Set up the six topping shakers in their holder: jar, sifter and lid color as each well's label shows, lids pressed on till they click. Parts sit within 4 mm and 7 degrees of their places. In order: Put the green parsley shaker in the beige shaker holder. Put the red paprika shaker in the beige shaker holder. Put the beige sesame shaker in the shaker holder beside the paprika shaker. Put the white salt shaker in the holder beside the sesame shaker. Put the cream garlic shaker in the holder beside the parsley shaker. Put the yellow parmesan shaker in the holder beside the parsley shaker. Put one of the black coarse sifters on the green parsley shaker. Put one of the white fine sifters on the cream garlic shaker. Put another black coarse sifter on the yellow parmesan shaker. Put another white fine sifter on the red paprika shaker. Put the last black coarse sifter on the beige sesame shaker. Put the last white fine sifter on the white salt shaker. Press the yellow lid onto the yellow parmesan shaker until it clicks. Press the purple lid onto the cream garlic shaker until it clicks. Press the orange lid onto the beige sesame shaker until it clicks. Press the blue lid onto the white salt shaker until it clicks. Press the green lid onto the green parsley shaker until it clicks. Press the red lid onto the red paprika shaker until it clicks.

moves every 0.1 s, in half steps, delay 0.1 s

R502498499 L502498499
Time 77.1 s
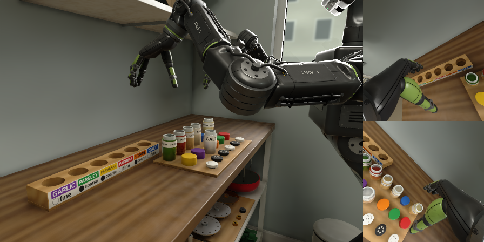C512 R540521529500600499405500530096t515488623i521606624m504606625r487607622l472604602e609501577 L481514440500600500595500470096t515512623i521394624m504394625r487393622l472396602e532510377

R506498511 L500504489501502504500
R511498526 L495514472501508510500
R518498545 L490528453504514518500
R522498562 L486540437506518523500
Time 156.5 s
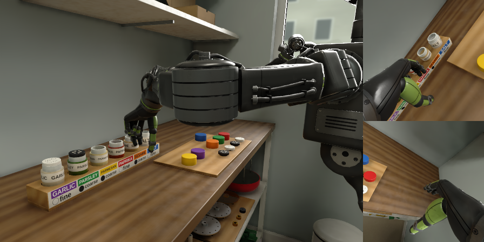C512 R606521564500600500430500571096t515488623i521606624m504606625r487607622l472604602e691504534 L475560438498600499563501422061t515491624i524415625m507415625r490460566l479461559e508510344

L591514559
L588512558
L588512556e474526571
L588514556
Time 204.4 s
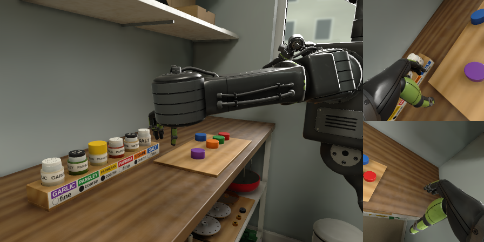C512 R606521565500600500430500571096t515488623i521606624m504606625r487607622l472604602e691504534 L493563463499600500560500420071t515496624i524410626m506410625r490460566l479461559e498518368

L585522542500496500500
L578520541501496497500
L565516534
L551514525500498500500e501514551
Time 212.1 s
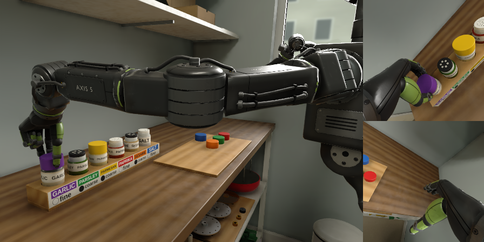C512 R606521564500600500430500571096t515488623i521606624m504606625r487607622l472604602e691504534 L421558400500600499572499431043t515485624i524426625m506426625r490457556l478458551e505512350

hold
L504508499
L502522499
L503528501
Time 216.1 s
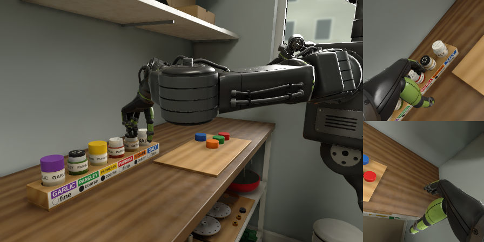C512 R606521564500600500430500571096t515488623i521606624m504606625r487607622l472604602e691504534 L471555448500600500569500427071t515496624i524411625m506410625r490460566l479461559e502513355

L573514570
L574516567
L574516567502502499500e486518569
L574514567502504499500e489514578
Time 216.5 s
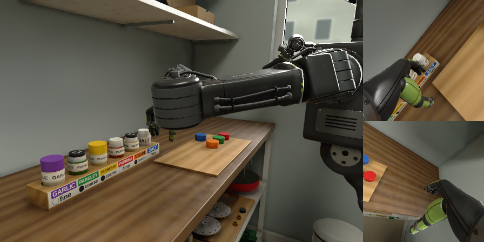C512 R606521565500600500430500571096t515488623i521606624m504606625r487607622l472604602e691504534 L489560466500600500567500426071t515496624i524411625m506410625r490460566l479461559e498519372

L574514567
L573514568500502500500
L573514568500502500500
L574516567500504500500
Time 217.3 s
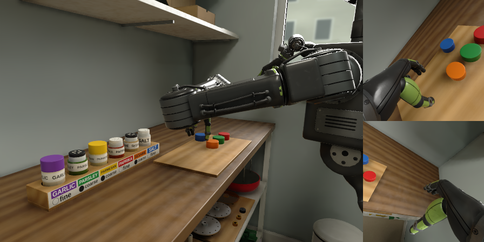C512 R606521565500600500430500571096t515488623i521606624m504606625r487607622l472604602e691504534 L520567495500600500565500424071t515496624i524411625m506410625r490460566l479461559e500526407

L558512550500502500500
L543508538
L528504524502502499500
L514500510
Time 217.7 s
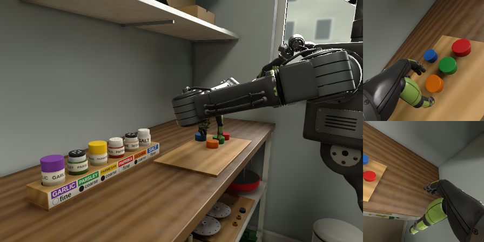C512 R606521565500600500430500571096t515488623i521606624m504606625r487607622l472604602e691504534 L533569508500600500563500423071t515496624i524411625m506410625r490460566l479461559e508529423

hold
L499498496500500500500
hold
hold
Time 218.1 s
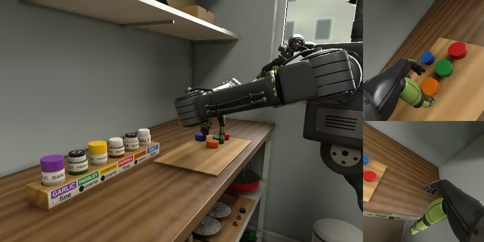C512 R606521565500600500430500571096t515488623i521606624m504606625r487607622l472604602e691504534 L534570508500600500563500422071t515496624i524411625m506410625r490460566l479461559e508529424

hold
L501498496
L498498494
hold
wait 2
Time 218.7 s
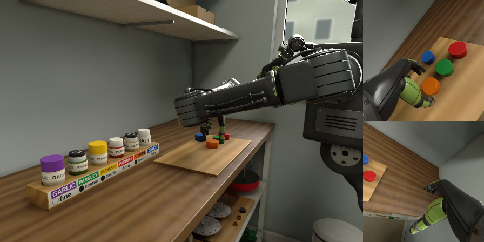C512 R606521565500600500430500571096t515488623i521606624m504606625r487607622l472604602e691504534 L534570508500600500563500422071t515496624i524411625m506410625r490460566l479461559e508529423

L501512497t500494500i500506500m500505500
L501524497
L501528496t500494500i500506500m500505500
L499526496t500494500i500506500m500505500
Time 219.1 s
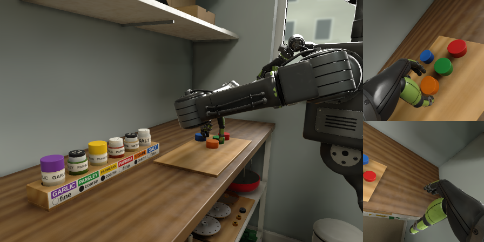C512 R606521565500600500430500571096t515488623i521606624m504606625r487607622l472604602e691504534 L534573508500600500563500422062t515492624i524415625m506414625r490460566l479461559e508531423

L499520498i500505500m500505500
L499512498t500495500i500505500m500505500
L501504497t500496500i500505500m500505500
Lt500496500i500505500m500505500
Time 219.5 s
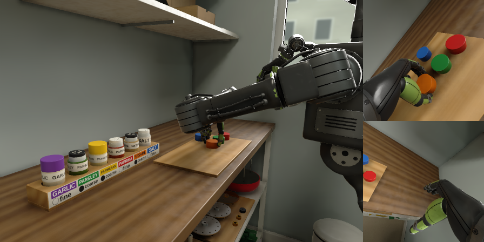C512 R606521565500600500430500571096t515488623i521606624m504606625r487607622l472604602e691504534 L534578508500600500563500422050t515486624i524422625m506420625r490460566l479461559e509533422

Lt500501500i500499500m500505500
L499496496t500494500i500503500m500503499
L496480495t502477496i499511498m500510497r500499498l500500498e494482502
L487460492t503461489i498519496m500516494r500500497
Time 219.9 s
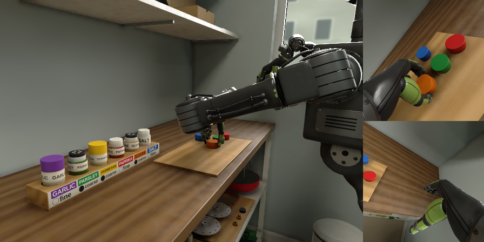C512 R606521565500600500430500571096t515488623i521606624m504606625r487607622l472604602e691504534 L534577508500600500563500422047t515486624i524424625m506423625r490460566l479461559e508532422

L465450478497500499500t504458486i498520495m500519493r500500497l501500497
L441450465495500498500t504458486i498522495m500521493r500500497
L424454459497500497500i498523494m499522493r500500497l501499498
L414460454496502495500r500500497l500500498
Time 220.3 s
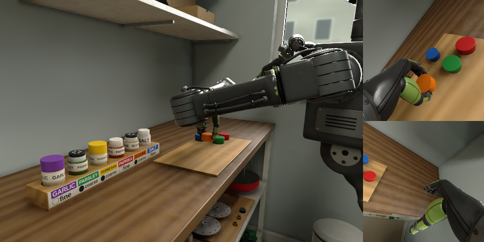C512 R606521565500600500430500571096t515488623i521606624m504606625r487607622l472604602e691504534 L524567503501600498563498422041t515481624i524425625m507425625r490460562l479461556e502526414

L413468452494500496500t504459485m499520493r500500497l500500498
L411470453494500496500e477472440
L411470453495500498500i497521495r500499497l500499498e481474441
L411470451497500497500e486476448
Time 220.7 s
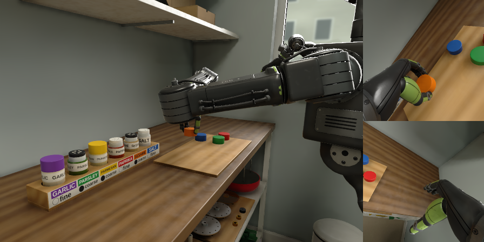C512 R606521565500600500430500571096t515488623i521606624m504606625r487607622l472604602e691504534 L505560493504600494562492422041t515482624i524426625m506425625r490460559l479460554e497520400

L413472452496500495500
L411474451494500496500i498521494r500499499l500499498
L411470453495500498500
L411470453495498498500
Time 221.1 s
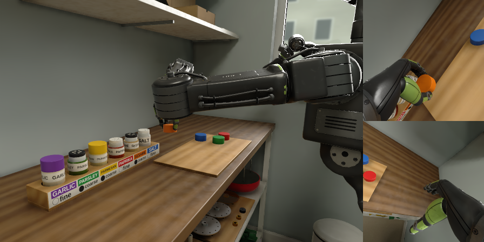C512 R606521565500600500430500571096t515488623i521606624m504606625r487607622l472604602e691504534 L485554482508599490562488423041t515482624i523426625m506425625r490459557l478459552e496516391

L414474454497498497500r499499499
L416478453497500497500
L422484458495500498500
L432492462495500498500e499486498
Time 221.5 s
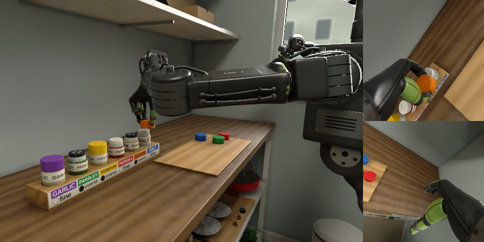C512 R606521565500600500430500571096t515488623i521606624m504606625r487607622l472604602e691504534 L468550473510599488562484423041t515482624i524426625m506426625r490458556l478459551e495514387

L452504472
L473512482
L488512491500500500500
hold
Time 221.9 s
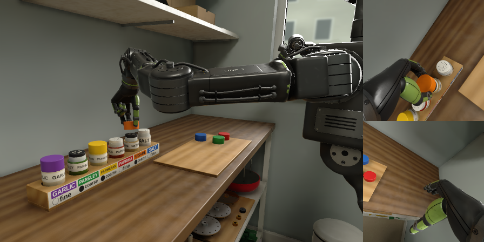C512 R606521565500600500430500571096t515488623i521606624m504606625r487607622l472604602e691504534 L457551467512598485562481424041t515482624i524426625m506426625r490458556l478459551e495513386

hold
hold
hold
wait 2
L504498499
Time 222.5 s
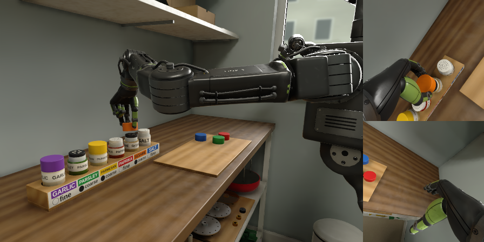C512 R606521565500600500430500571096t515488623i521606624m504606625r487607622l472604602e691504534 L456551467512598485562481424041t515482624i524426625m506426625r490458556l478459551e495513386

hold
hold
hold
L500506500
L498514501
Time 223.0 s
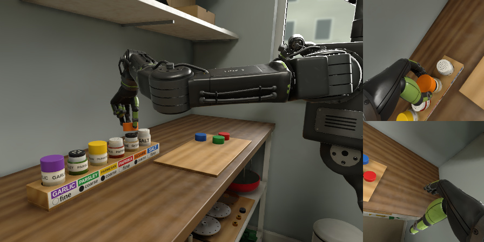C512 R606521565500600500430500571096t515488623i521606624m504606625r487607622l472604602e691504534 L457551467512598485562481424041t515482624i524426625m506426625r490458556l478459551e495513386

L498520501
L502520499
L505514496
L504506492
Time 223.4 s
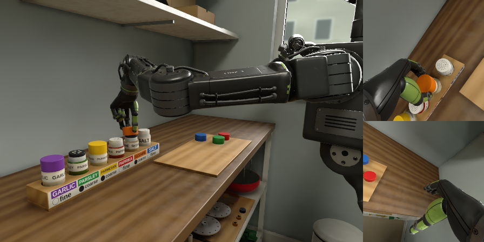C512 R606521565500600500430500571096t515488623i521606624m504606625r487607622l472604602e691504534 L456555468512598485562481424042t515482624i524426625m506425625r490458556l478459551e496515386

L504506492505500502500
L504508494510500509500
L504506492518500515500
L506502492521500518500
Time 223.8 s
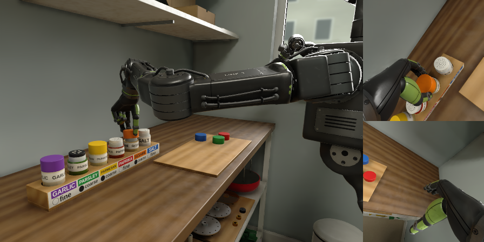C512 R606521565500600500430500571096t515488623i521606624m504606625r487607622l472604602e691504534 L457558467507599490562488423043t515483624i524425625m506424625r490458556l478459551e496517380

L504498494515500512500
hold
hold
hold
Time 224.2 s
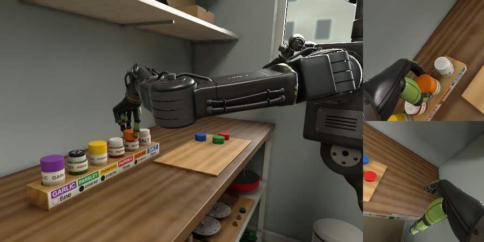C512 R606521564500600500430500571096t515488623i521606624m504606625r487607622l472604602e691504534 L457558466500600499563499422044t515483624i524425625m506424625r490458556l478459551e497518375

L502510499
L501522497
L501526497
L501534496t506457485m500520494r500499500
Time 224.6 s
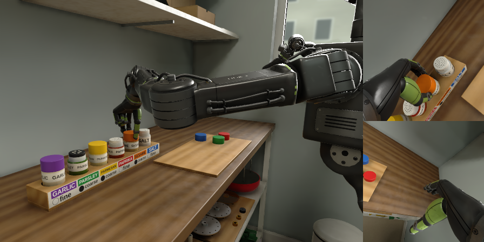C512 R606521564500600500430500571096t515488623i521606624m504606625r487607622l472604602e691504534 L457560467500600500563500422044t514484624i524425625m506424625r490458556l478459551e497519375

L501536496
L501532496t505457485m500521493
L501518496
L501504496
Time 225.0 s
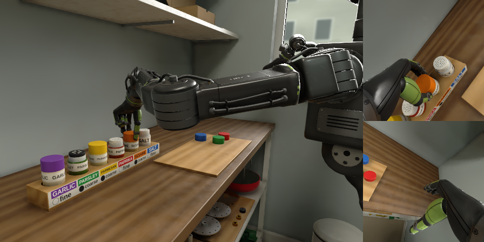C512 R607521564500600500430500571096t515488623i521606624m504606625r487607622l472604602e691504534 L457560467499600500563501422043t514484624i524426625m506425625r490457556l478458551e497519376

L501492497
L503482497
L503480497
hold
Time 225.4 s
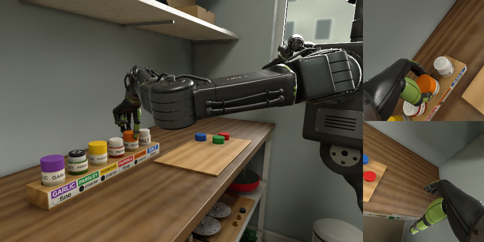C512 R606521565500600500430500571096t515488623i521606624m504606625r487607622l472604602e691504534 L457558467500600499563499422044t514484624i524426625m506424625r490457556l478458551e497518376

hold
L501496497
hold
L501502497t502477495i499511498m500511497
L501512497t500499500i500501500m500501500e500500500
